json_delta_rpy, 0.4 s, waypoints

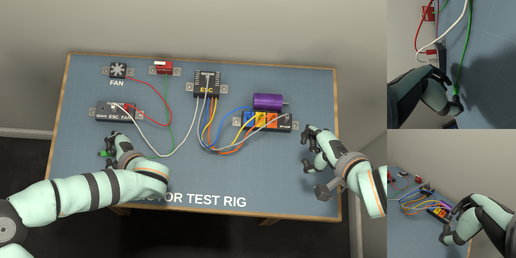R 568 -199 159, 4 40 -92, 100 4 6, 16, tips 14 19 91, 14 59 92, 5 36 62. L 592 231 9, -6 71 -71, -100 -9 0, 15, tips 14 -20 91, 14 -59 92, 5 -36 62. Base. Camera 343 9 979, 31 1 -95, 3 -100 -1

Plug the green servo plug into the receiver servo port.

{"right": {"position": {"x": -0.1, "y": 0.0, "z": 0.0}, "grip": 0.21, "thumb": {"thumb_x": 0.3, "thumb_y": -0.1, "thumb_z": 0.0}, "index": {"index_x": -0.4, "index_y": 0.0, "index_z": -0.1}, "middle": {"middle_x": 0.0, "middle_y": -0.1, "middle_z": 0.0}}, "left": {"position": {"x": 0.1, "y": 0.3, "z": -6.5}, "rotation": {"roll": 0.0, "pitch": 0.1, "yaw": 0.5}, "grip": 0.16, "thumb": {"thumb_x": 0.0, "thumb_y": -2.0, "thumb_z": 0.0}, "index": {"index_x": 0.0, "index_y": 3.0, "index_z": -0.1}, "middle": {"middle_x": 0.0, "middle_y": -0.2, "middle_z": -0.4}}}
